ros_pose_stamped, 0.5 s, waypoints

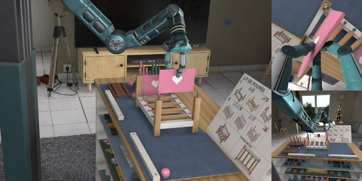R 578 -106 269, 1 -6 -100, -35 94 -6, 6, tips 0 -12 153, 9 5 151, -10 6 151. Base. Camera 466 -1671 795, -3 93 -36, 100 5 4
pose: {position: {x: 0.5785, y: -0.1060, z: 0.2695}, orientation: {x: 0.177, y: -0.984, z: 0.029, w: 0.000}}
gripper: {position: 0.0060}
thumb: {thumb_x: 0.0000, thumb_y: -0.0119, thumb_z: 0.1528}
index: {index_x: 0.0094, index_y: 0.0054, index_z: 0.1510}
middle: {middle_x: -0.0096, middle_y: 0.0056, middle_z: 0.1510}
base: {forward: 0.0000, left: 0.0000, turn_left: 0.000}

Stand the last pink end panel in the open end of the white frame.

pose: {position: {x: 0.5884, y: -0.1238, z: 0.2568}, orientation: {x: 0.150, y: -0.988, z: 0.036, w: -0.005}}
gripper: {position: 0.0000}
thumb: {thumb_x: 0.0000, thumb_y: 0.0019, thumb_z: 0.1458}
index: {index_x: 0.0061, index_y: -0.0027, index_z: 0.1480}
middle: {middle_x: -0.0067, middle_y: -0.0024, middle_z: 0.1481}
